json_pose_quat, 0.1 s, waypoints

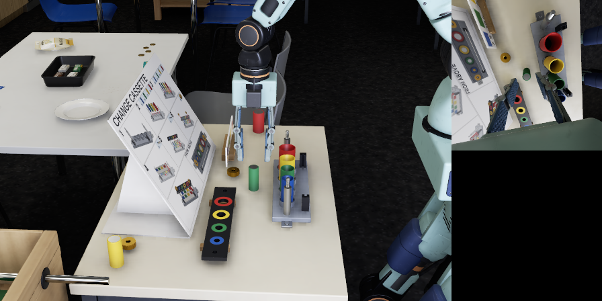R 451 -96 901, 0 0 -100, -100 0 0, 48. Base. Camera 408 1173 1548, 8 -89 -45, -100 -8 -2
{"arm": {"position": [0.451, -0.096, 0.901], "rotation": [0.001, -0.706, 0.709, -0.001], "gripper": 0.048}, "base": [0.000, 0.000, 0.000]}

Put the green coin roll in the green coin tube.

{"arm": {"position": [0.451, -0.096, 0.893], "rotation": [-0.001, -0.706, 0.708, -0.001]}}
